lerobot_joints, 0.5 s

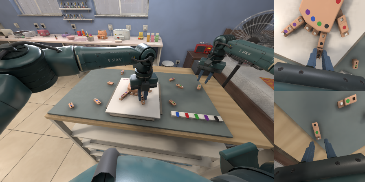R joints 102 68 -98 71 -86 93 -127, 482 -516 57, 1 1 -100, 77 63 1, 30. L joints 102 -8 -98 72 -76 85 74, 427 -124 54, 0 0 -100, -8 -100 0, 16. Torso joints 266. Base. Head -14 41. Camera 111 -20 382, 74 -18 -65, -23 -97 0
{"right_j1.pos": 101.6, "right_j2.pos": 68.3, "right_j3.pos": -98.2, "right_j4.pos": 70.8, "right_j5.pos": -86.3, "right_j6.pos": 93.5, "right_j7.pos": -127.0, "right_grip.pos": 28, "left_j1.pos": 102.4, "left_j2.pos": -8.0, "left_j3.pos": -97.6, "left_j4.pos": 72.0, "left_j5.pos": -75.5, "left_j6.pos": 84.9, "left_j7.pos": 74.1, "left_grip.pos": 15, "t1.pos": 265.7, "forward.pos": 0.0, "left.pos": 0.0, "turn_left.pos": 0.0, "pan.pos": -13.5, "tilt.pos": 40.9}

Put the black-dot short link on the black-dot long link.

{"right_j1.pos": 101.5, "right_j2.pos": 68.3, "right_j3.pos": -98.2, "right_j4.pos": 70.8, "right_j5.pos": -86.3, "right_j6.pos": 93.4, "right_j7.pos": -127.1, "right_grip.pos": 27, "left_j1.pos": 101.8, "left_j2.pos": -8.1, "left_j3.pos": -98.1, "left_j4.pos": 71.7, "left_j5.pos": -75.9, "left_j6.pos": 84.3, "left_j7.pos": 73.8, "left_grip.pos": 0, "t1.pos": 265.7, "forward.pos": -0.1, "left.pos": 0.0, "turn_left.pos": 0.0, "pan.pos": -13.5, "tilt.pos": 40.9}
